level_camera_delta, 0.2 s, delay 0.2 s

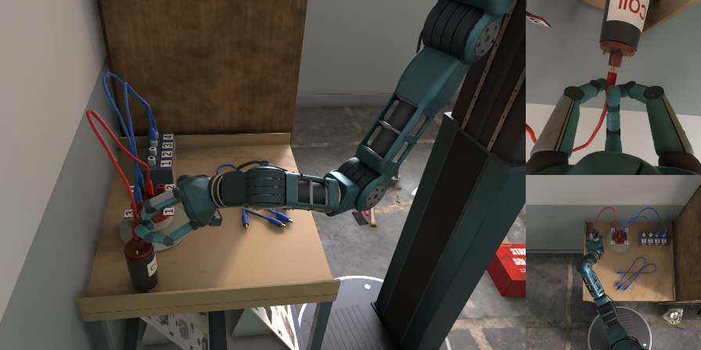R -193 543 533, -89 35 -28, 19 -28 -94, 10, tips 0 -18 157, 7 4 145, 12 -7 130. Base. Camera 705, 3 62 79, 100 -5 0

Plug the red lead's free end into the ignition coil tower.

R500510500500500498501t500532481i480489483m500500500 B500500500
